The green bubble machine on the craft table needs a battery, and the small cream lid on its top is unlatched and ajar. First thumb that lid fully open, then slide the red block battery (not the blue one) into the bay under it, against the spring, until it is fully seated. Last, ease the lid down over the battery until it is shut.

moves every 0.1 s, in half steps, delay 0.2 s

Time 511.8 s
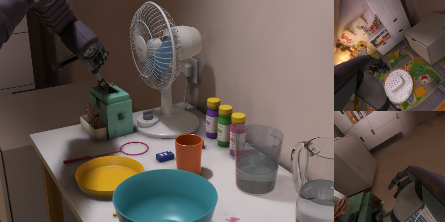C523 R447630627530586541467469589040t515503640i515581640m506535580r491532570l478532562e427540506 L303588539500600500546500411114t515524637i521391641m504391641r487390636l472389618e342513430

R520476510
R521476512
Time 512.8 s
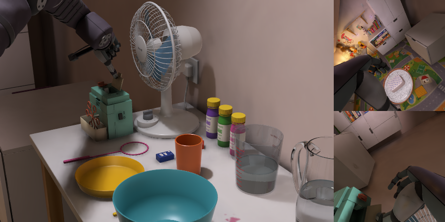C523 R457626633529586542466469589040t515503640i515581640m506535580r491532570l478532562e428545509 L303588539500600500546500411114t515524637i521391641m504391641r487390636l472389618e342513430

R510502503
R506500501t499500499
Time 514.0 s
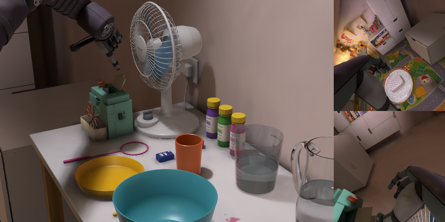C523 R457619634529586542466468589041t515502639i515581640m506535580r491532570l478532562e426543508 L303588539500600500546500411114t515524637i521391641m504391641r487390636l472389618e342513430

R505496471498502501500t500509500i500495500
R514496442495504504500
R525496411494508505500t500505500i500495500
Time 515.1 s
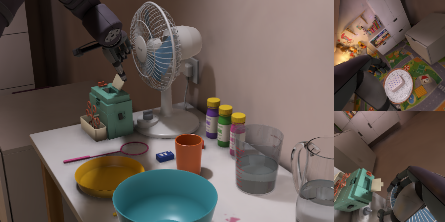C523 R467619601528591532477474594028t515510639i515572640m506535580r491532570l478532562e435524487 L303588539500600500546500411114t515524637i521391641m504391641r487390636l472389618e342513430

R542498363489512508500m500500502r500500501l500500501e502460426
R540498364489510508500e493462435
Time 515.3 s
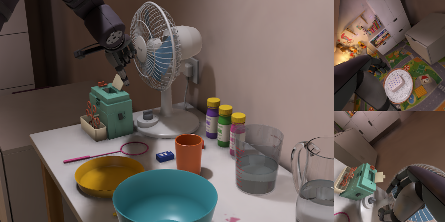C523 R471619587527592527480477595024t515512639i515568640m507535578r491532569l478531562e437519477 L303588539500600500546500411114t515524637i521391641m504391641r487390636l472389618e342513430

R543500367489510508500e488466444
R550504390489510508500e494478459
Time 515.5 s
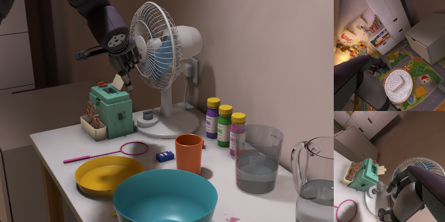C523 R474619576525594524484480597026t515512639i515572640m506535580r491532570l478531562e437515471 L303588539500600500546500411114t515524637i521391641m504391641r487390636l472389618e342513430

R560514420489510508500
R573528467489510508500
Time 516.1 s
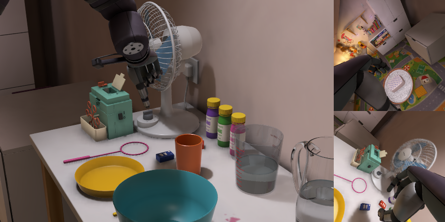C523 R489624560521597513494488599027t515512639i515572640m506535580r491532570l478532562e441518472 L303588539500600500546500411114t515524637i521391641m504391641r487390636l472389618e342513431

R611556577489512506500
R607556579491510504500
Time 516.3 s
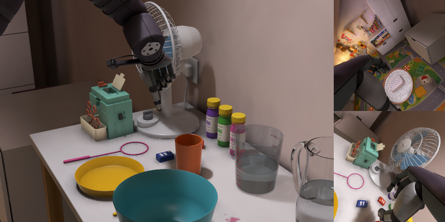C523 R495627564519598510496490599027t515512639i515572640m506535580r491532570l478532562e443521475 L303588539500600500546500411114t515524637i521391641m504391641r487390636l472389618e342513431

R602556576491510504500
R587562569494508505500
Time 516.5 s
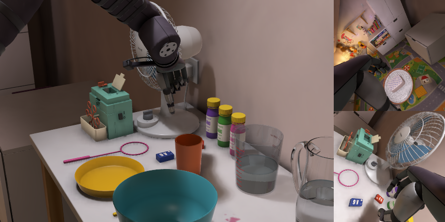C523 R506633571517598505501495600027t515512639i515572640m506535580r491532570l478532562e448534487 L303588539500600500546500411114t515524637i521391641m504391641r487390636l472389618e342513430

R569572561495508504500
R541580547497506502500
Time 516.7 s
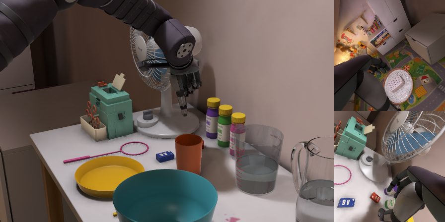C523 R514637578515599502503498600027t515512639i515572640m506535580r491532570l478532562e451546493 L303588539500600500546500411114t515524637i521391641m504391641r487390636l472389618e342513430

R517584535
R498580524
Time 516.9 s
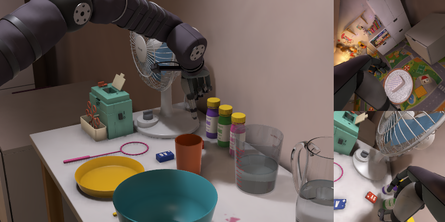C523 R520643582514599500505500600027t515512639i515572640m506535580r491532570l478532562e453557498 L303588539500600500546500411114t515524637i521391641m504391641r487390636l472389618e342513430

R489572516
R489548508
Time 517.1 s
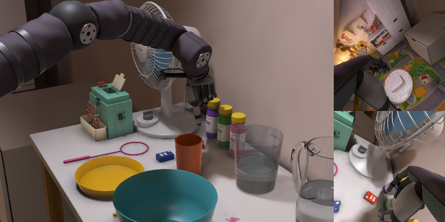C523 R521650585513599499506500600027t515512639i515572640m506535580r491532570l478532562e453564501 L303588539500600500546500411114t515524637i521391641m504391641r487390636l472389618e342513430

R492524503
hold
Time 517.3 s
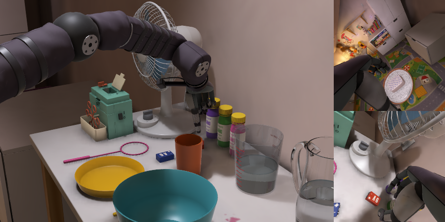C523 R520656587513599499506500600027t515512639i515572640m506535580r491532570l478532562e453568502 L303588539500600500546500411114t515524637i521391641m504391641r487390636l472389618e342513430

hold
hold
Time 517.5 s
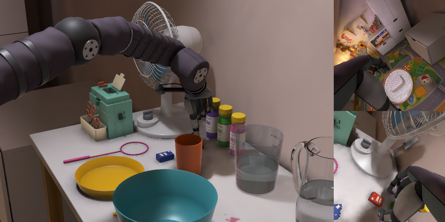C523 R520658587514599499506500600027t515512639i515572640m506535580r491532570l478532562e453568502 L303588539500600500546500411114t515524637i521391641m504391641r487390636l472389618e342513430

R498516504
R497532510
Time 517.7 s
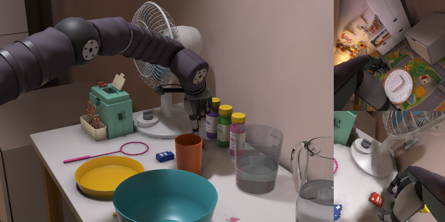C523 R520658587514599499506500600027t515512639i515572640m506535580r491532570l478532562e453568502 L303588539500600500546500411114t515524637i521391641m504391641r487390636l472389618e342513430

R496548511500498500500
R498550507
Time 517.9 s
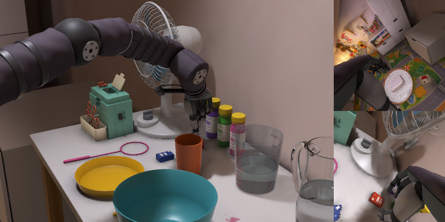C523 R519660588514599499506500600027t515512639i515572640m506535580r491532570l478532562e453571503 L303588539500600500546500411114t515524637i521391641m504391641r487390636l472389618e342513430

R498540501
R499530498
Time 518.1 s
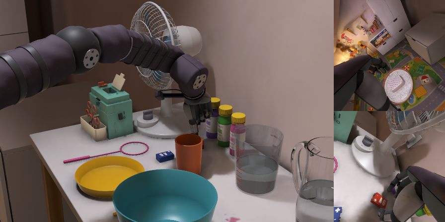C523 R519665589514599499506500600027t515512639i515572640m506535580r491532570l478532562e453575504 L303588539500600500546500411114t515524637i521391641m504391641r487390636l472389618e342513430

hold
hold
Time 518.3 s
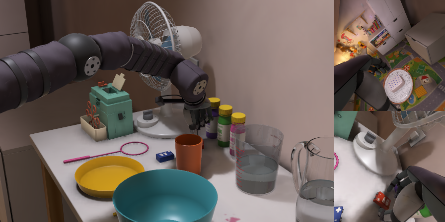C523 R519668589514599499505500600027t515512639i515572640m506535580r491532570l478532562e453578504 L303588539500600500546500411114t515524637i521391641m504391641r487390636l472389618e342513430

hold
Rt500507500i500495500
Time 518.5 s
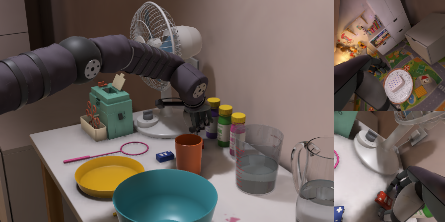C523 R519669589514599499505500600027t515512639i515572640m506535580r491532570l478532562e453579504 L303588539500600500546500411114t515524637i521391641m504391641r487390636l472389618e342513430

Rt500513500i500489500
Ri500489500
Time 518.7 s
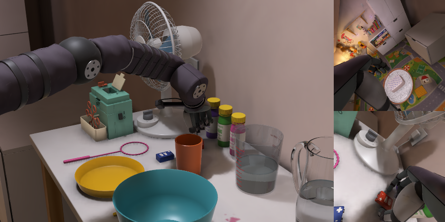C523 R519669589514599499505500600026t515512639i515572640m506535580r491532570l478532562e453579504 L303588539500600500546500411114t515524637i521391641m504391641r487390636l472389618e342513430

Rt500510500i500489500
Rt500501499i500497499m500500499
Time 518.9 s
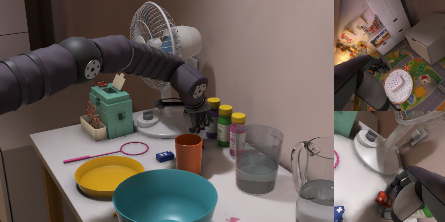C523 R519669589514599499505500600011t515522640i515563640m507535580r491532570l478532562e453579504 L303588539500600500546500411114t515524637i521391641m504391641r487390636l472389618e342513430

Rt501504499i501494498m500500497r500501497l500500498
Rt501508498i502491496m500500496r500500496l500500497
Ri501492497m500500496r500500496l500500497
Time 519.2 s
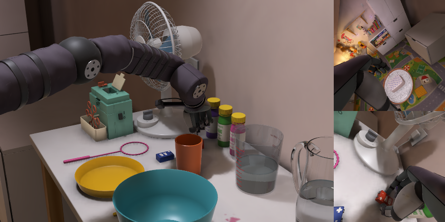C523 R519669589514599499505500600010t515523640i515561641m507535579r491532570l478532562e453579504 L303588539500600500546500411114t515524637i521391641m504391641r487390636l472389618e342513430

Rt501511498i501491497m500500496r500501496l500500497
Rm500500496r500501496l500501497
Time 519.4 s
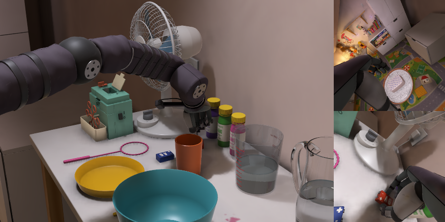C523 R519669589514599499505500600010t515523639i516560640m507535577r491533567l478532560e453579504 L303588539500600500546500411114t515524637i521391641m504391641r487390636l472389618e342513430

Rm500500496l500501497
Rm500500496r500501497l500501497
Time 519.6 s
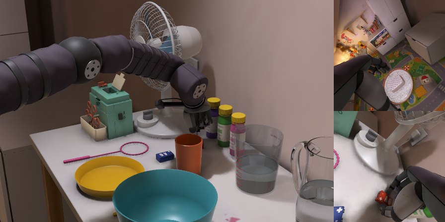C523 R519669589514599499505500600009t515523639i516560640m507535574r491533564l478532558e453579504 L303588539500600500546500411114t515524637i521391641m504391641r487390636l472389618e342513430

hold
R496488495500498500500m500501496r500501497l500501497
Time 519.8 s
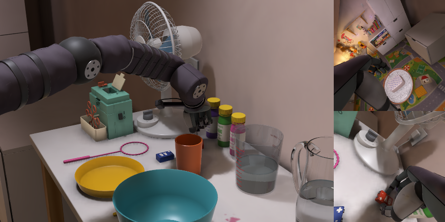C523 R519669589514599499505500600009t515524639i516560640m507535571r491533563l478533556e453579504 L303588539500600500546500411114t515524637i521391641m504391641r487390636l472389618e342513430

R492472496500492500500
R476458491500482500500r500501497l499501498
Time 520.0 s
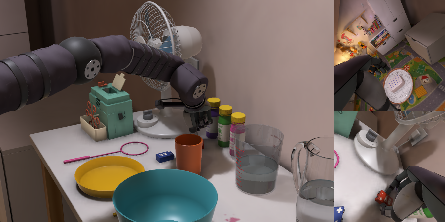C523 R519669589514599499505500600009t515524639i516560640m507535570r491534561l478533555e453579504 L303588539500600500546500411114t515524637i521391641m504391641r487390636l472389618e342513430

R450456487500472500500m500502498r500502498l499501499
R422464479500464500500
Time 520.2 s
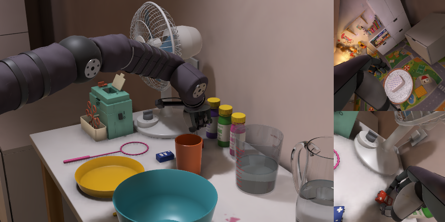C523 R519667589514599500503500600009t515524639i516560640m507536567r491535559l478534553e453576503 L303588539500600500546500411114t515524637i521391641m504391641r487390636l472389618e342513430

R394478475500460500500
R374488470500456500500
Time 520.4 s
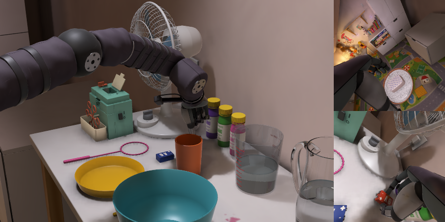C523 R516665589514599500498500600010t515524639i516560640m507537567r491536558l477534553e454572502 L303588539500600500546500411114t515524637i521391641m504391641r487390636l472389618e342513430

R361494469500454500500
R355496467500450500500
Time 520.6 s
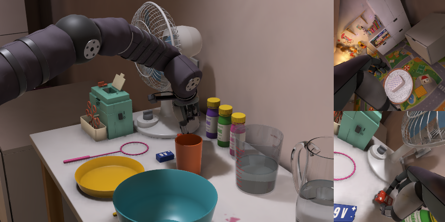C523 R507662586514599502484500599010t515524639i516560640m507538565r491537557l477535552e454561499 L303588539500600500546500411114t515524637i521391641m504391641r487390636l472389618e342513430

R352496467498450501500
R356496469498450501500
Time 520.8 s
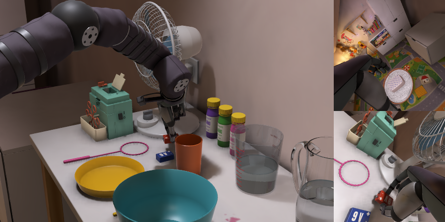C523 R496662584514599504472500596010t515524639i516560640m507538565r491537557l477535552e454554496 L303588539500600500546500411114t515524637i521391641m504391641r487390636l472389618e342513430

R362496476500452503500
R372498486500452503500
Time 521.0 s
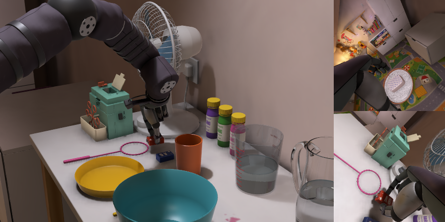C523 R484662582514599506459500591010t515524639i516560640m507538565r491537557l477535552e453550494 L303588539500600500546500411114t515524637i521391641m504391641r487390636l472389618e342513430

R379498499500454503500
R382498509500454500500
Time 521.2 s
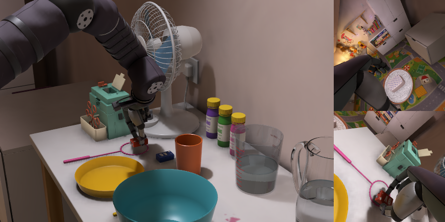C523 R473662580512599508447500585010t515524639i516560640m507538565r491537557l477535552e452547493 L303588539500600500546500411114t515524637i521391641m504391641r487390636l472389618e342513430

R380496518500452500500
R379496519500450500500
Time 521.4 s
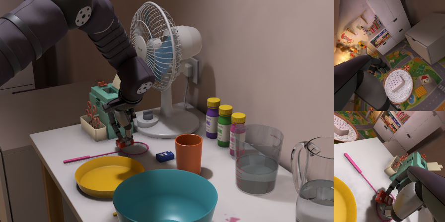C523 R463662580511599509437500577010t515524639i516560640m507538565r491537557l477535552e451547494 L303588539500600500546500411114t515524637i521391641m504391641r487390636l472389618e342513430

R379496519500448500500
R382500519500450500500
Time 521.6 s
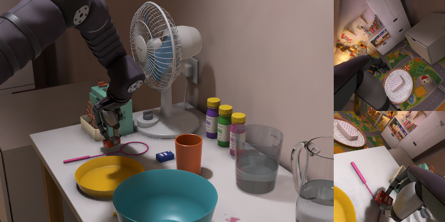C523 R456662582510599510429500571010t515524639i516560640m507538565r491537557l477535552e450547495 L303588539500600500546500411114t515524637i521391641m504391641r487390636l472389618e342513430

R393506518500454500500
R415516514500460500500
